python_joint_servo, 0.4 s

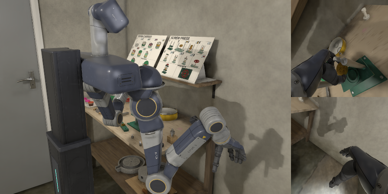R joints 33 13 16 129 26 -114 -33, 341 -355 163, 0 0 -100, 100 0 0, 96, tips 15 -12 123, 21 106 124, 4 106 125, -13 107 122, -28 104 102. L joints 31 39 2 82 13 -87 -38, 546 442 133, -2 16 -99, -100 9 3, 29, tips 15 -15 124, 15 -73 125, 6 -45 63, -10 -42 56, -22 -42 51. Torso joints 559. Base. Camera -364 -814 656, 57 77 -28, 80 -60 -1
right.servo_j([0.574, 0.232, 0.283, 2.251, 0.453, -1.987, -0.574])
right.gripper.move(0.096)
right.move_thumb(0.015, -0.012, 0.123)
right.move_index(0.021, 0.106, 0.124)
right.move_middle(0.004, 0.106, 0.125)
right.move_ring(-0.013, 0.107, 0.122)
right.move_little(-0.028, 0.104, 0.102)
left.servo_j([0.533, 0.677, 0.040, 1.433, 0.232, -1.525, -0.655])
left.gripper.move(0.029)
left.move_thumb(0.015, -0.015, 0.124)
left.move_index(0.015, -0.073, 0.125)
left.move_middle(0.006, -0.045, 0.063)
left.move_ring(-0.010, -0.042, 0.056)
left.move_little(-0.022, -0.042, 0.051)
torso.move(0.559)
base.move(0.000, 0.000, 0.000)

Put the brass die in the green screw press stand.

right.servo_j([0.573, 0.232, 0.283, 2.250, 0.452, -1.985, -0.574])
left.servo_j([0.602, 0.576, 0.073, 1.499, 0.398, -1.537, -0.883])
left.gripper.move(0.014)
left.move_thumb(0.016, -0.033, 0.121)
left.move_index(0.017, -0.057, 0.122)
left.move_middle(0.006, -0.044, 0.063)
left.move_ring(-0.011, -0.043, 0.056)
